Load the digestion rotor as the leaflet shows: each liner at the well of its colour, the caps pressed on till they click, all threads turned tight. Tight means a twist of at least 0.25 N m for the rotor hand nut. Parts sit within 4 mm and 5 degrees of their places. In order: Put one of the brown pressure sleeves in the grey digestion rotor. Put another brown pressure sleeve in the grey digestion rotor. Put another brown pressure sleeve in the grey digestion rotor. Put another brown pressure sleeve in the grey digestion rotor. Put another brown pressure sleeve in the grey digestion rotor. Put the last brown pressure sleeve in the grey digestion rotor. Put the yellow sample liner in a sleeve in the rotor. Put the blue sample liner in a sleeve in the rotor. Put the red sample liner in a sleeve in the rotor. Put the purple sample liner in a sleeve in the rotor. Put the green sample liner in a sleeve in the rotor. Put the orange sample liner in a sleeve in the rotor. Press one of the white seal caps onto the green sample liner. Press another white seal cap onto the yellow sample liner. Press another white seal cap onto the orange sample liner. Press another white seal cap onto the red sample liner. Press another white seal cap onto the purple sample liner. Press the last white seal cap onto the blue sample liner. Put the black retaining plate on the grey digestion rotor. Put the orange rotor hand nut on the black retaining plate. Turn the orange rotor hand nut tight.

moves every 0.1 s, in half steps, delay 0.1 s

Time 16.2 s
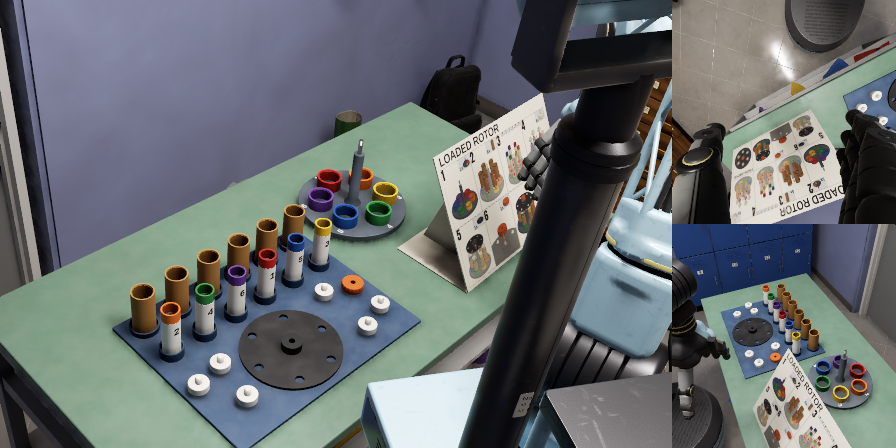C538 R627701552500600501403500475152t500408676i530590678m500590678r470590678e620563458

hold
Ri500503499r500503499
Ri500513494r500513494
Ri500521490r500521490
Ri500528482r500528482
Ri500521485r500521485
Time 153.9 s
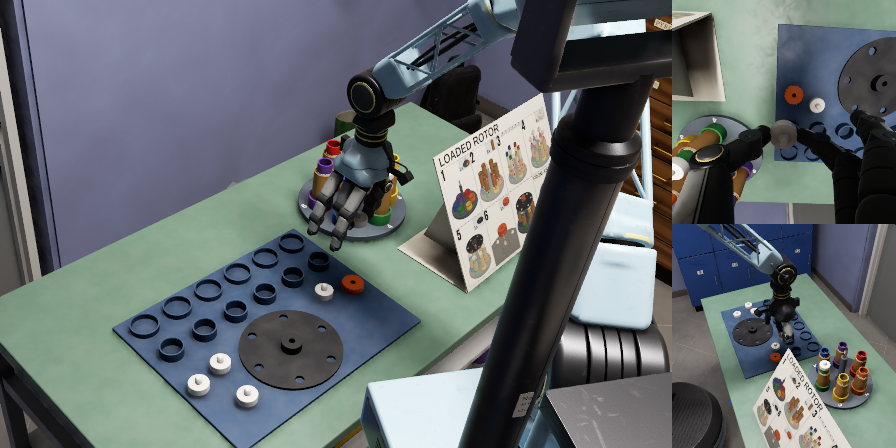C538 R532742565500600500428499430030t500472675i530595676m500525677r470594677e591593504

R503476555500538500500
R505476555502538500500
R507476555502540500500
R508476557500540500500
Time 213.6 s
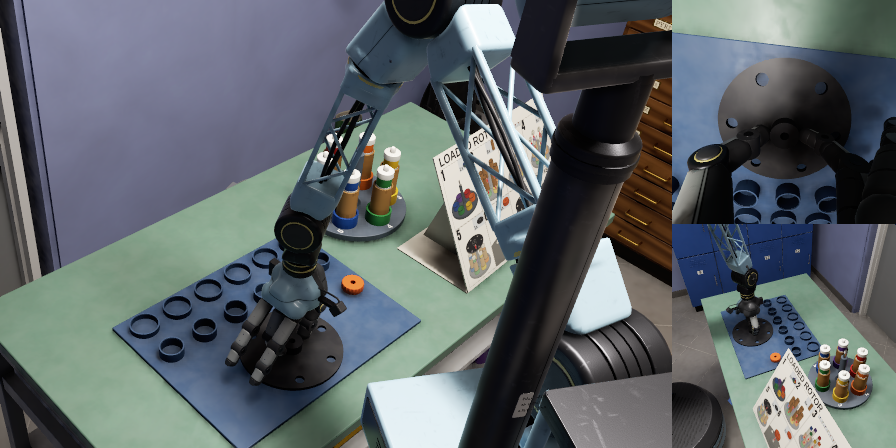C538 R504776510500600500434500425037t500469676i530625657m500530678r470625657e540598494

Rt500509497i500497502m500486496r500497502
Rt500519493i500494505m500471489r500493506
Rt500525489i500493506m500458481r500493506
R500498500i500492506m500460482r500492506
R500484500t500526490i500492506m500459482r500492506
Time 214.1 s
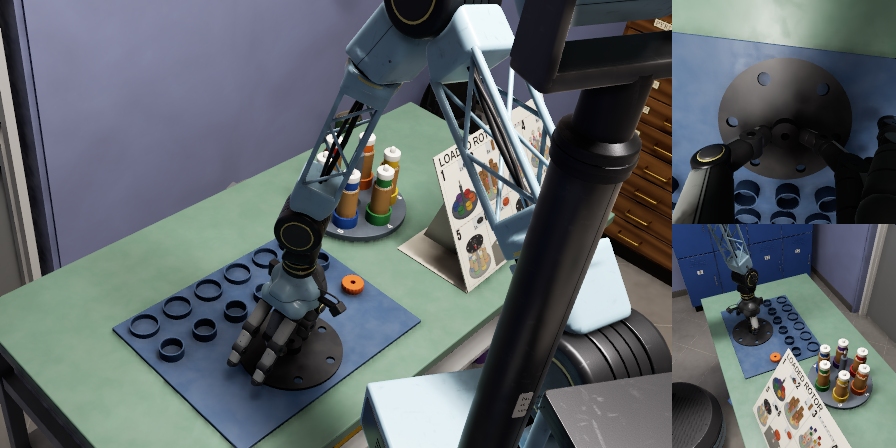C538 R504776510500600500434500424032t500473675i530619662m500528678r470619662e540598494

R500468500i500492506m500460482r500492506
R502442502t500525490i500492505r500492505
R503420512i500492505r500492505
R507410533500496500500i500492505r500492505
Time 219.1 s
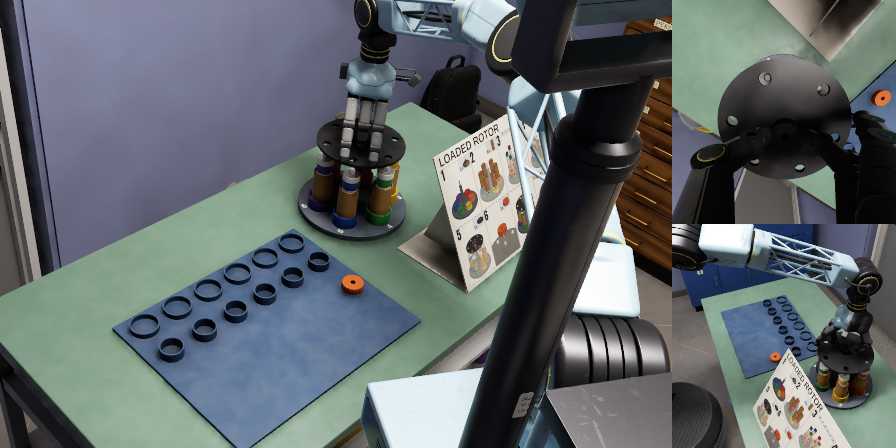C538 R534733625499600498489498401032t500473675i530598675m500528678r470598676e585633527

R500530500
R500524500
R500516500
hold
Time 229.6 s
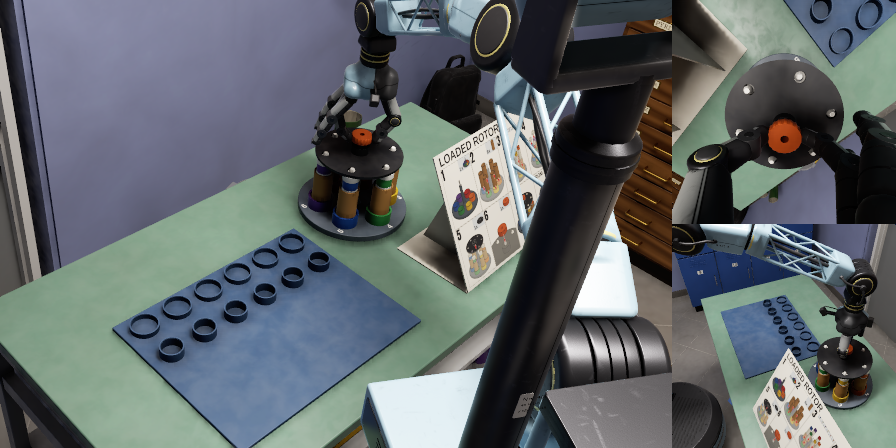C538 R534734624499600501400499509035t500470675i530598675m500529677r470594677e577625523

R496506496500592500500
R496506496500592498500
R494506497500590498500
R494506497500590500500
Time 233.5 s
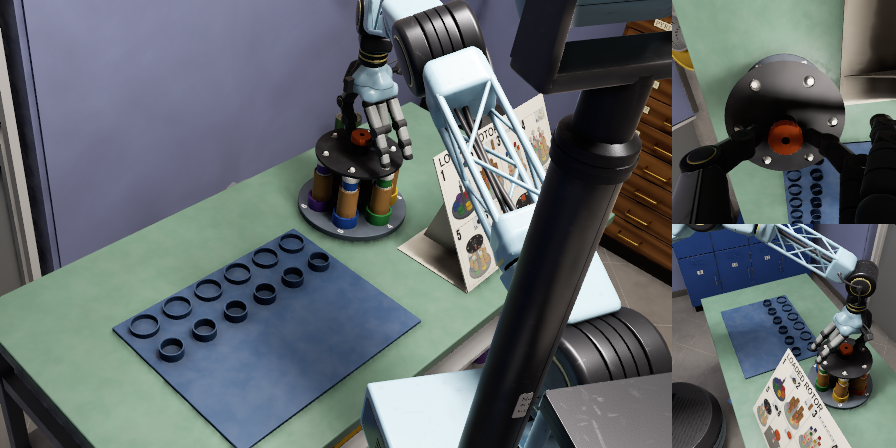C538 R534735625500600499562500422052t500462675i530617664m500537678r470614665e547629517

R500498498502450500500i500505496
R500498498500428500500
R500498500500414500500
R498500500500410500500
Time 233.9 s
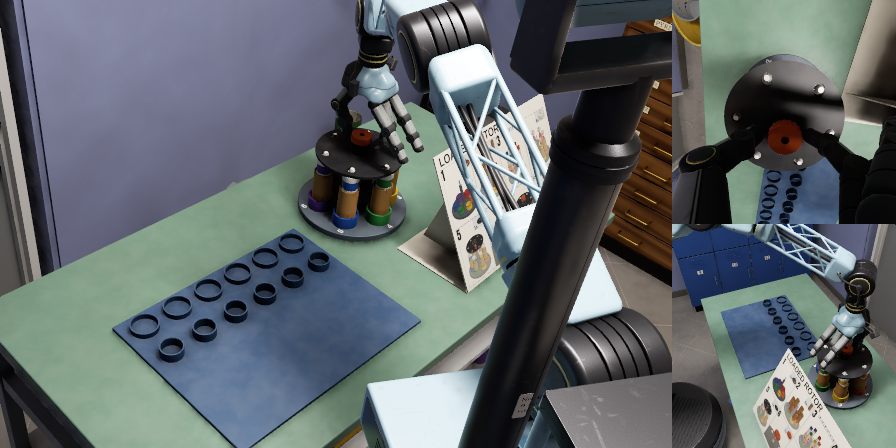C538 R534735625500600500585500447051t500461675i530624657m500536678r470624658e549627517

R500498498500410500500
R500498498500410500500
R500500498500410500500
R500500498498412502500
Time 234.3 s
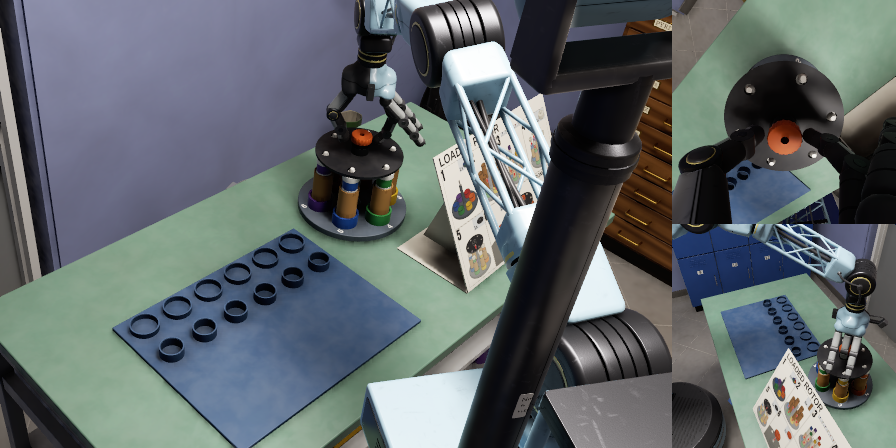C538 R534735625500600501599500511051t500461675i530624657m500536678r470624657e553625518

R498500498498412502500
R502500500500410500500
R500500498500410500500
R500498498500410502500
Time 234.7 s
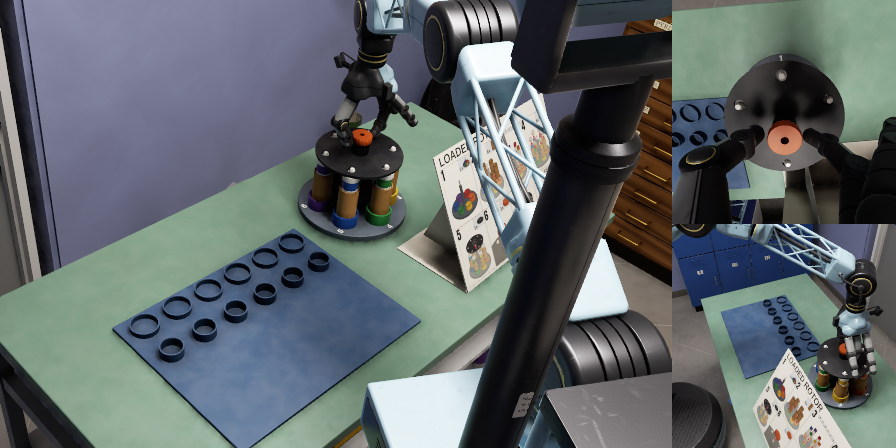C538 R533735625500600500572500569051t500461675i530624657m500536678r470624657e558625519

R500498500500410502500
R502498500500410500500
R500498498500412500500
R500498498498412500500
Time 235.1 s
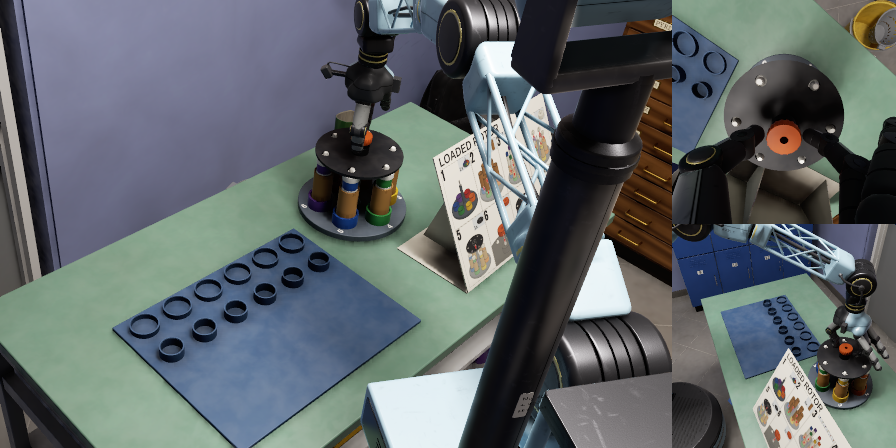C538 R534735624500600500514500599051t500461675i530624657m500536678r470624657e563624520

R502500500498410500500
R502500500500410502500
R502500498500410502500
R502498498500410500500e529506511
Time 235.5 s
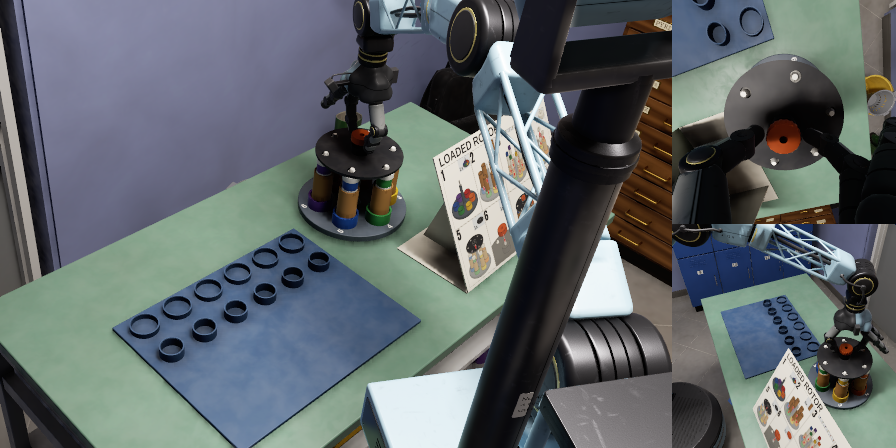C538 R534735624500600500450500587051t500461675i530624657m500536678r470624657e568625522

R500500500500412500500
R500500500500412500500
R502500500498410500500
R500500500498410500500
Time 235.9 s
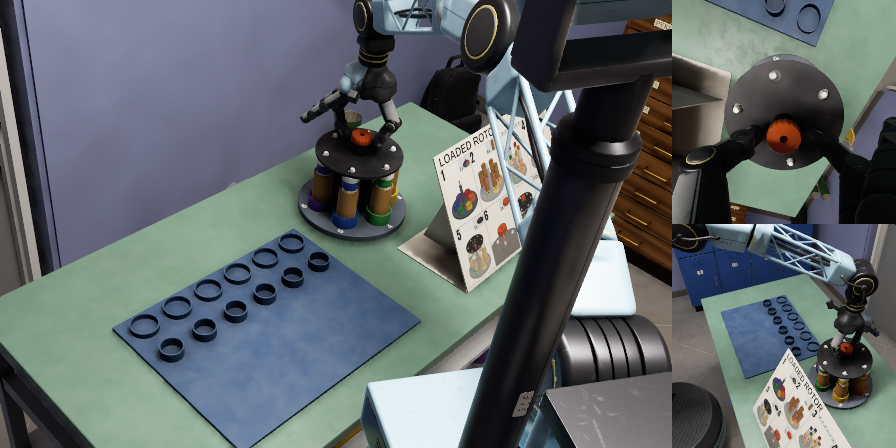C538 R534734624500600500407500538051t500461675i530624657m500536678r470624657e574626523

R502500502500410500500
R500498500500410500500
R500498500500412500500
R500500500500412502500
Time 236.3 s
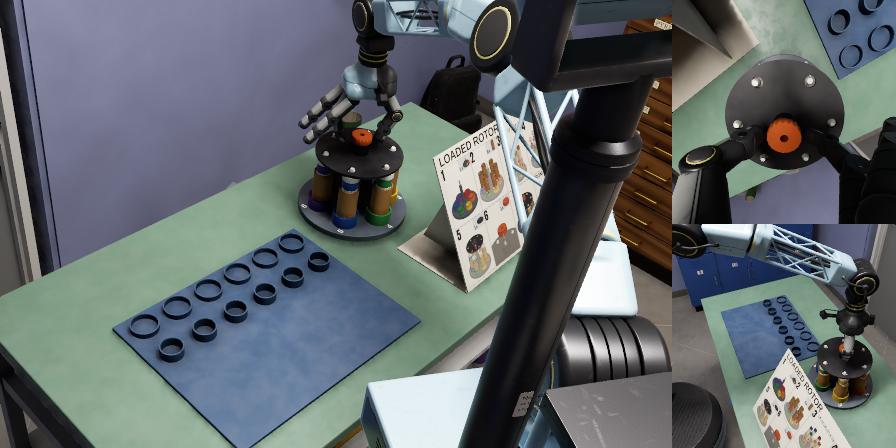C538 R534734624500600500404500472051t500461675i530624657m500536678r470624657e578628524

R500502500498410502500
R500500500500410500500
R498500502500412500500
R498498500500420500500
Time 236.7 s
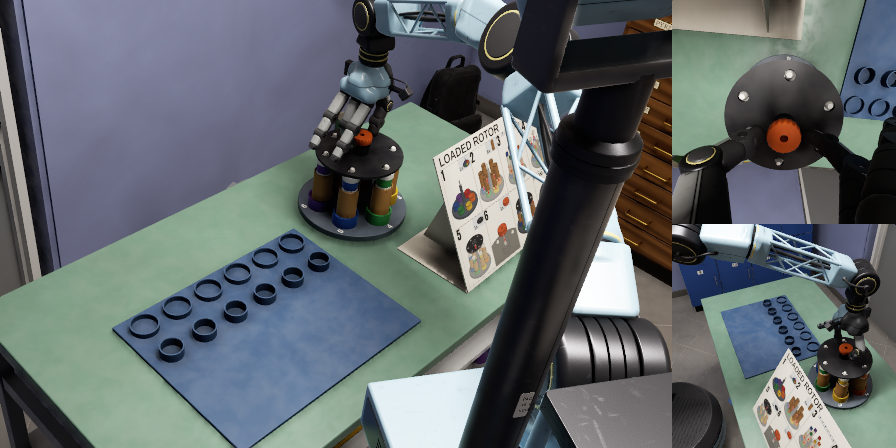C538 R534734624500600500441500419051t500461675i530624657m500536678r470624657e582630526

R502498500500432500500
R500500500500454500500
R498500500500480500500
R498500500500496500500
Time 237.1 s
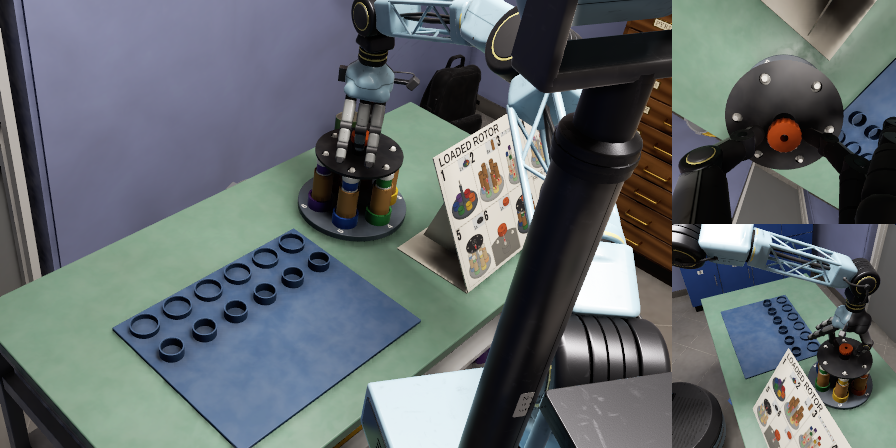C538 R534734624501600500487500401051t500461675i530624657m500536678r470624657e585631526

R500500500
hold
Rt500502500m500497500
Rt500504500m500495500
hold
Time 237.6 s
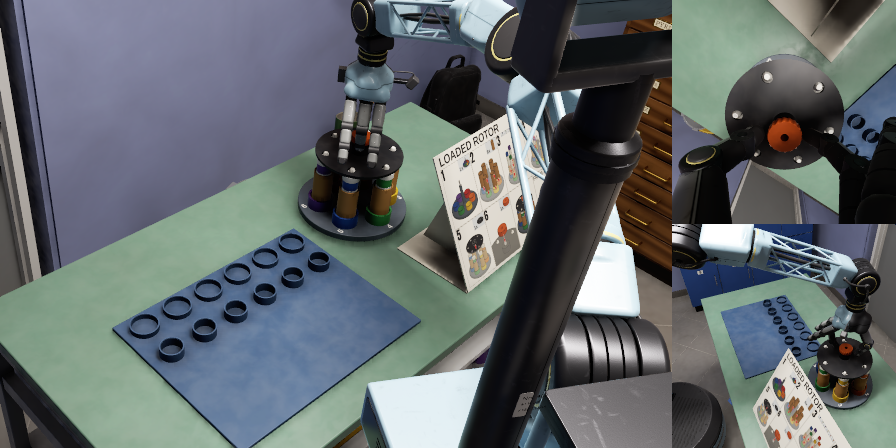C538 R534734625501600500489500401051t500462675i530624657m500536678r470624657e585632526

Rt500504500m500496500
Rt500504500m500496500
Rm500496500
Rt500504500m500501500
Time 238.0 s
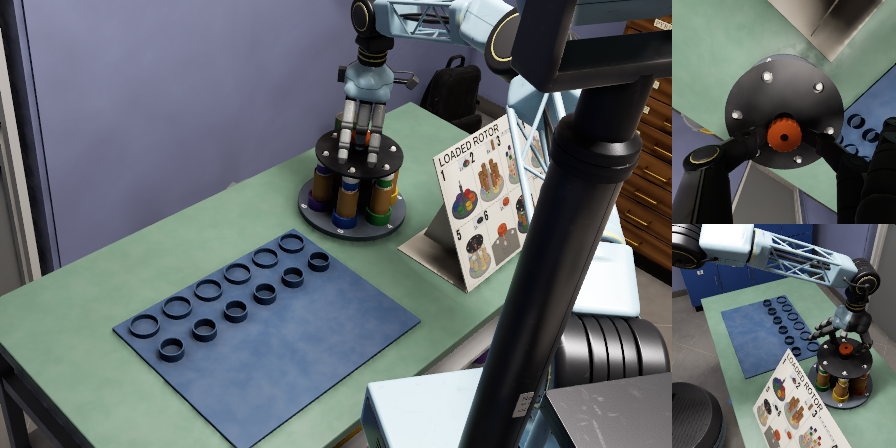C538 R534734625501600500489500401041t500466675i530624657m500531678r470624657e585631526

Rt500504501m500501500
Rt500499501m500499500
Rt500506498i500498501m500485496r500497502
Rt500514495i500495504m500474491r500493506
Rt500520493i500493506m500467488r500493506
R500498500500508500500i500492506m500469488r500492506
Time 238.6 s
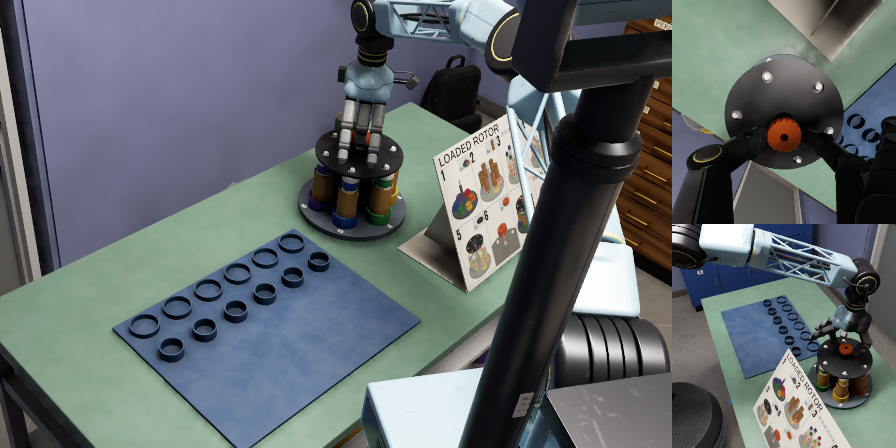C538 R534734624501600500489500401037t500469675i530622659m500529678r470621660e585631526

R500498500500524500500t500520493i500492506m500469488r500492506
R500498500500546500500i500492506r500492506
R502498500500570500500i500492505r500492505e492494497
R502498500500584500500i500492505r500492505
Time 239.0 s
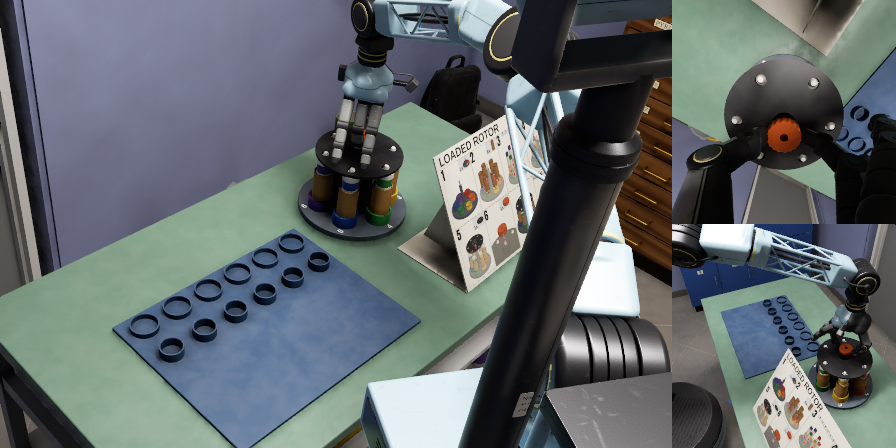C538 R534734624501600500472500404035t500470675i530613666m500528677r470612667e584631526

R500498498500588500500i500492505r500492505
R500498498500590498500i500492505r500492505
R500498498500590498500i500492505
R500498496502590500500
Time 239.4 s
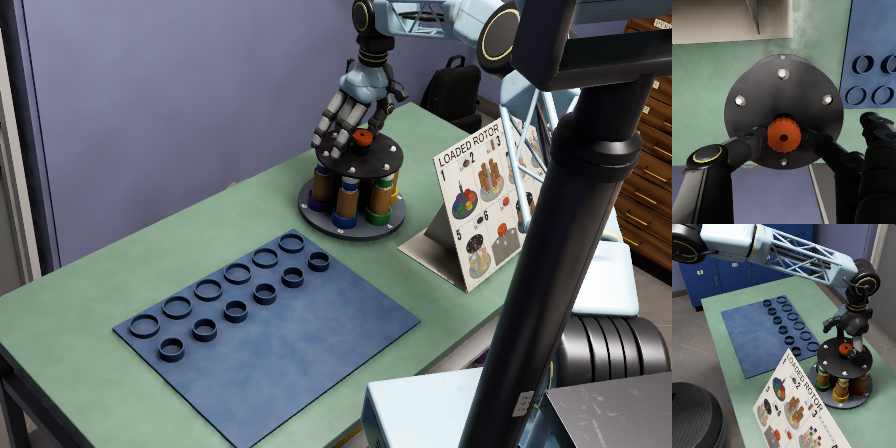C538 R534734625500600499420500440035t500470675i530604672m500528677r470603673e580629525

R500498496502590500500
R498498496500590500500
R498498496498590500500
R498498496500590500500
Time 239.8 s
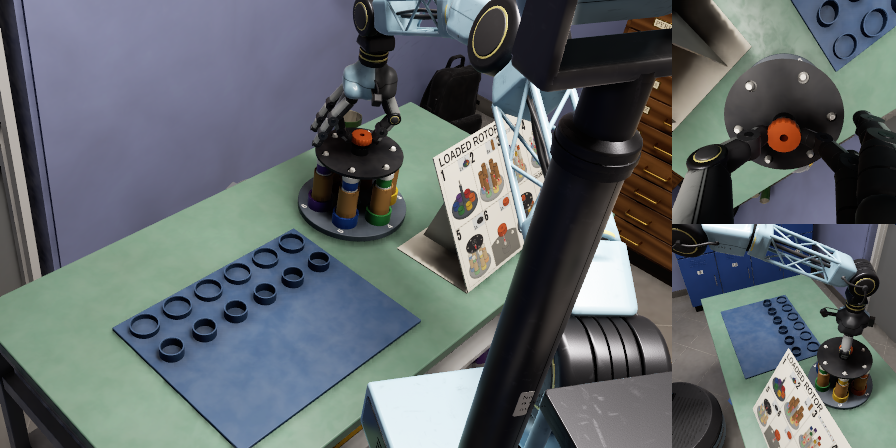C538 R534734625500600500400500502035t500470675i530598675m500528677r470599675e576627524

R498498496500590498500
R496498496500590498500
R496498496500590500500e480494494
R496498496500590500500
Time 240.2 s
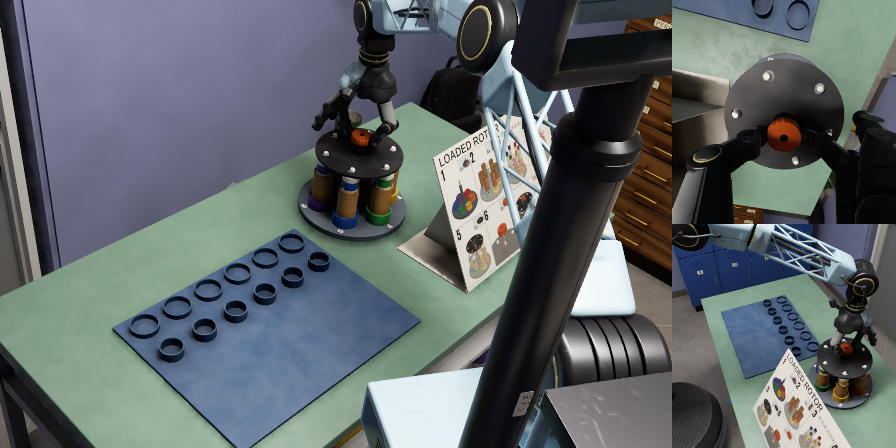C538 R534734625500600500422500563035t500470675i530598676m500528677r470599675e571625522

R496498496500590500500
R494498497500590500500
R494498497500590500500
R494498497500590500500
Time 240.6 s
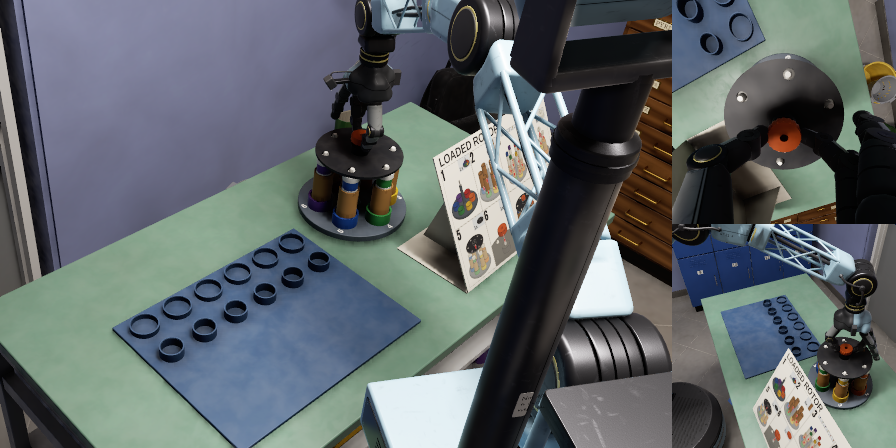C538 R534734624499600500478500597035t500470675i530598676m500528677r470599675e567624521

R494498497500590500500
R494498499500590500500
R494498499500590500500
R494498499500590500500
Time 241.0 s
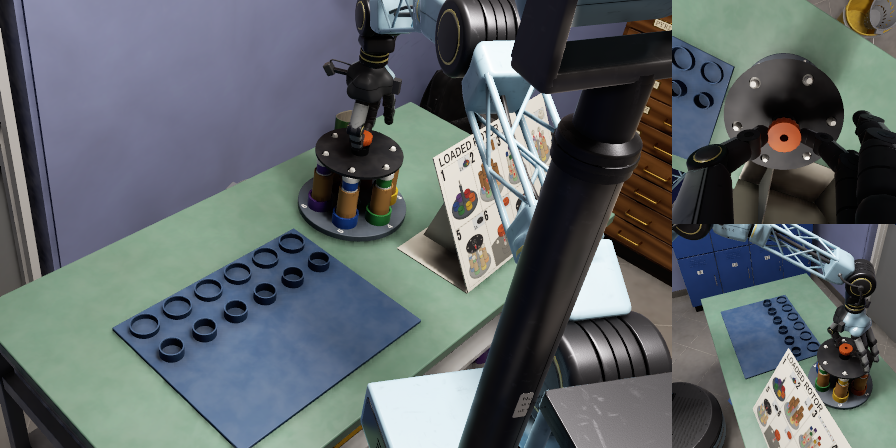C538 R534734624499600500543500590035t500470675i530598676m500528677r470599675e562624520

R494498501500590500500
R494498501500590500500
R494498501500590500500
R496498502500588500500
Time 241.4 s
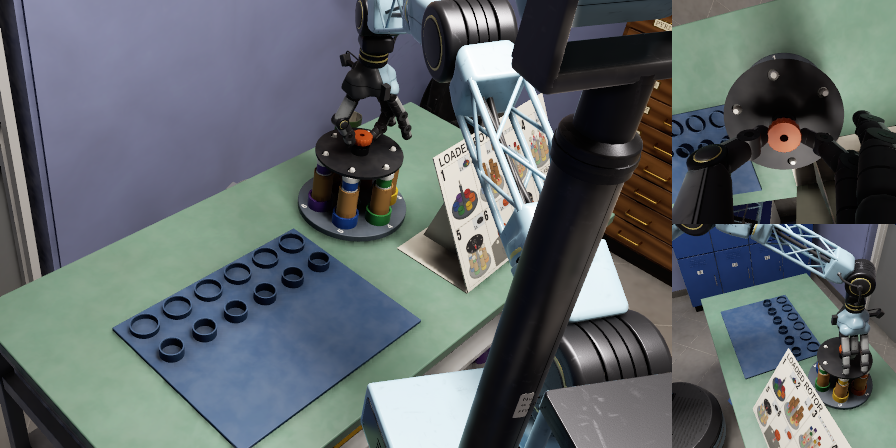C538 R534734624500600500589500545035t500470675i530598676m500528677r470599675e556624518

R496498502500588500500
R496498502502590498500
R498498502502590498500
R498498502500588500500
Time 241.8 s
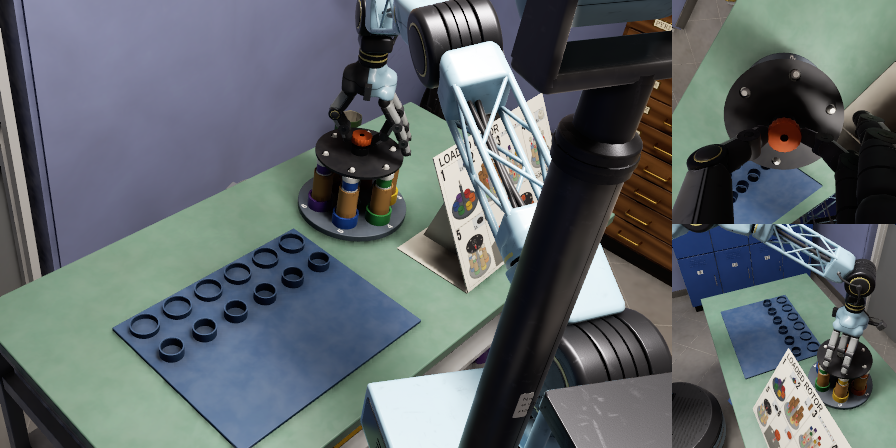C538 R534735624500600500598500481035t500470675i530598676m500529677r470599675e551626517

R498498502500584500500
R498498502500568500500
R498496502502548500500
R500496502502526500500
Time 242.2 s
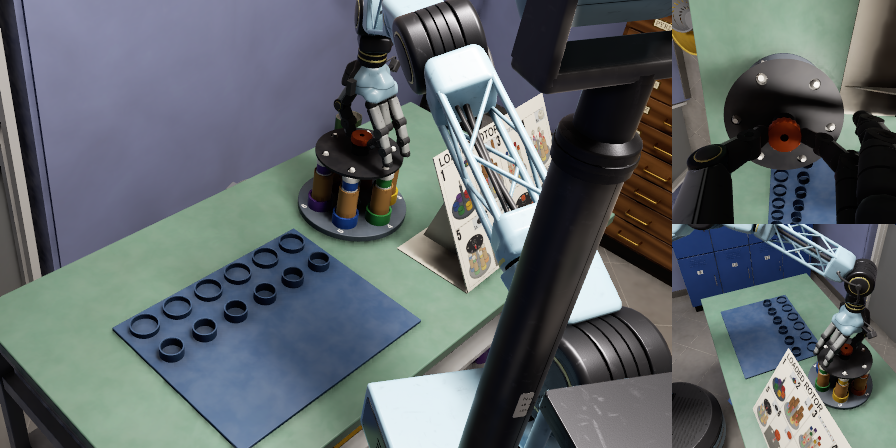C538 R534735624500600500571500429035t500470675i530598676m500529678r470599675e546627516

hold
hold
Rt500515496i500500499m500476492
Rt500505499i500500499m500491498
Rt500499500i500501500m500500501
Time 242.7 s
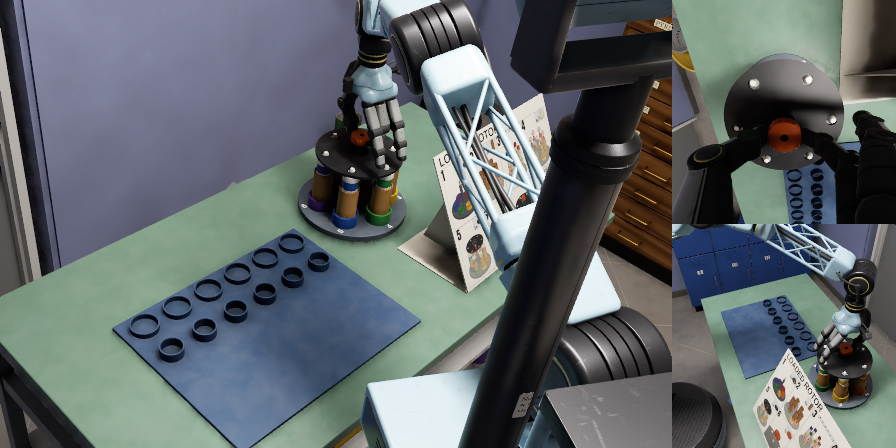C538 R534735624500600500562500421035t500470675i530598676m500529678r470599675e545627516

R500498502i500501500m500501500
hold
Rt500499500m500500499
Rt500497500m500501499
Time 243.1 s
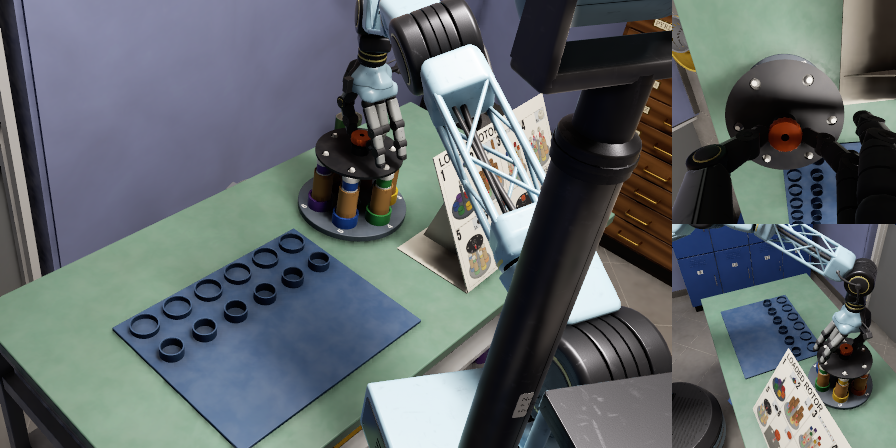C538 R534734625500600501562500422040t500469675i530598675m500532678r470599675e545627516

Rt500493500i500509495m500504499r500508495
Ri500515491m500505499r500514491
Ri500516490m500504500r500519487
R500500500500498500500i500514490m500501501r500515489
R500500500500490500500i500512491r500513490
